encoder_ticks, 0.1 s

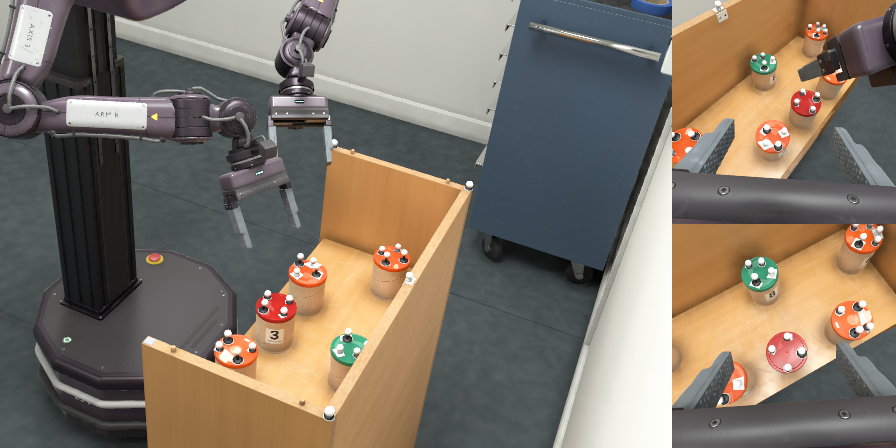R joints -2 36 -22 112 -12 -74 -108, 496 -262 241, 51 -24 -83, -42 -91 0, 97. L joints 76 30 -114 107 -7 -27 -95, 469 -90 295, 44 -64 -62, -82 -57 0, 92. Torso joints 785. Camera 1012 -1322 1109, -28 76 -58, 91 41 9
2023,2462,1794,3324,1907,1205,814,97,2916,2393,747,3269,1972,1737,967,92,785

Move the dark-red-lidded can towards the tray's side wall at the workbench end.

2021,2461,1800,3332,1899,1199,817,97,2922,2395,747,3274,1969,1735,971,92,758
